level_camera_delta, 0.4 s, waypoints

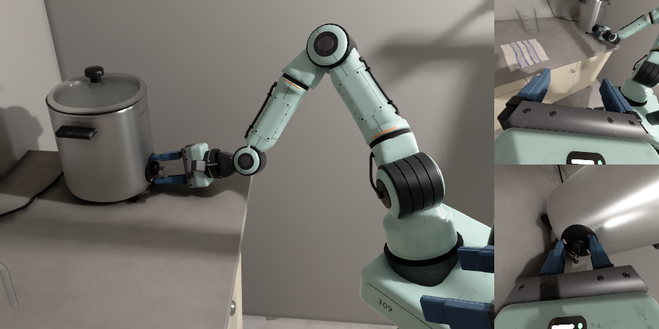R -215 640 999, -96 20 17, -13 -93 35, 46. L 230 420 410, -68 44 59, 66 1 76, 94. Camera 692, -1 53 85, 100 1 0

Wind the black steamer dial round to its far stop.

R500500500503500499460 L500500500500500500500
